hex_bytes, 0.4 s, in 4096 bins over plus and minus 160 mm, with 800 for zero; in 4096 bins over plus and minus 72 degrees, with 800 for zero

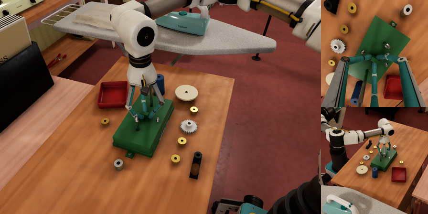R -55 538 512, 0 100 0, -94 0 34, 14, tips 0 -16 200, 11 6 197, -10 5 197. Camera 598, -1 70 71, 100 1 0

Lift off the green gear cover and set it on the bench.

7FE7F86A3800800800FFF800800800800800800800800800
